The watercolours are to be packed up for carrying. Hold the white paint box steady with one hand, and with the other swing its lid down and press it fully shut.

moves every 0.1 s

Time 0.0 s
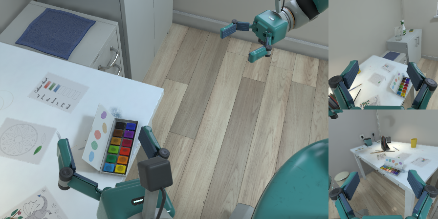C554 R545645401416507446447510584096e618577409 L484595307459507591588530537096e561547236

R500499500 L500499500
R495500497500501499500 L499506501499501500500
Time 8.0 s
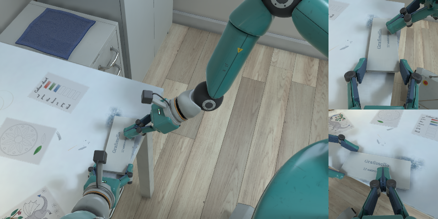C554 R481693370418556490488500599000e558596387 L472697346511557581599500486068e486600271

R505480500
R508467501500500500540 L500498498500500500528
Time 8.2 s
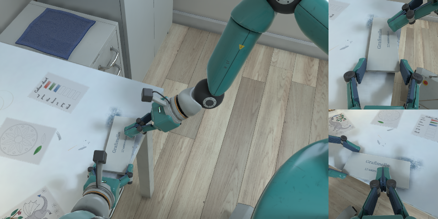C554 R482690370418557490487500599000e560592387 L472697346511557581599500486073e486600271

R512463501500500500540 L500491491
R515465501500500500540 L498483483
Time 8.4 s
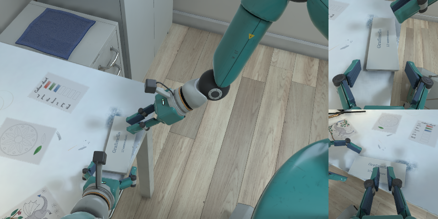C554 R485682370418557490488500599022e564585386 L472696344511557581599500486095e486599270

R516470501500500499540 L496474474
R515475501500500500540 L496469468
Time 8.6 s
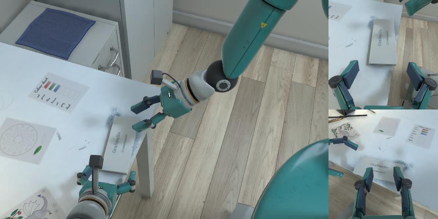C554 R488676370419557490488500599050e569579386 L471691339511557581599500487096e488594265

R512482501500500500540 L496471470
R508489501500500500531 L497477476
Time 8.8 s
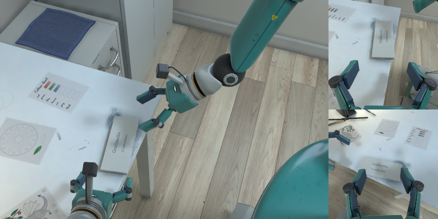C554 R491671371419557490488500599078e572575385 L470684332511557581599500487096e490588260

R504495501 L499487487
R501498500
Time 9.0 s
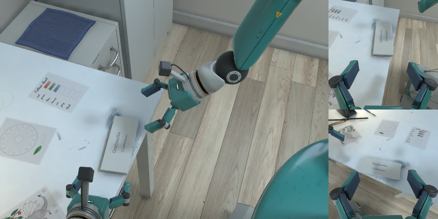C554 R492670371419557490488500599095e573574386 L470681328511557581599500487096e492586257

hold
hold
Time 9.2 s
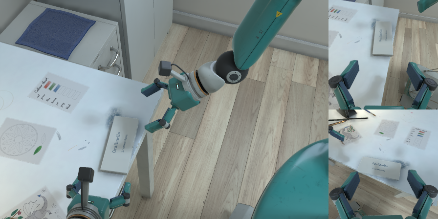C554 R492670371419557490488500599095e573574385 L470681328511557581599500486096e492586257

L500498500
hold
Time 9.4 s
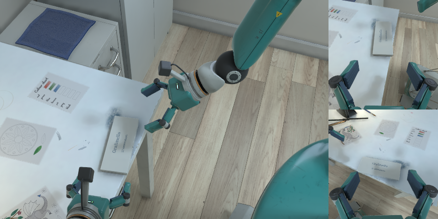C554 R492670371419557490488500599095e573574385 L470681329511557581599500486096e492586257

hold
hold
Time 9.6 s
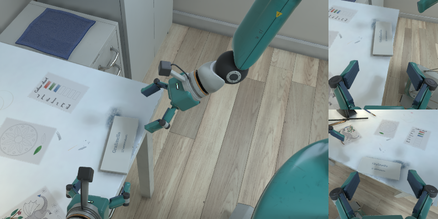C554 R492670371419557490488500599095e573574385 L470681329511557581599500486096e492586257

hold
hold
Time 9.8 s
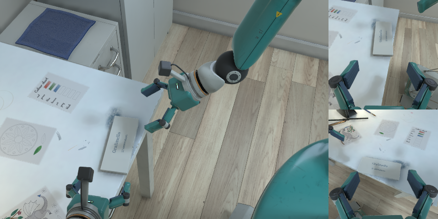C554 R492670371419557490488500599095e573574385 L470681329511557581599500486096e492586257

hold
hold
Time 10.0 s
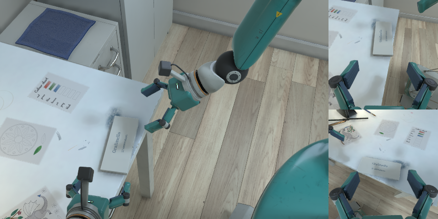C554 R492670371419557490488500599095e573574385 L470681329511557581599500486096e492586257

done
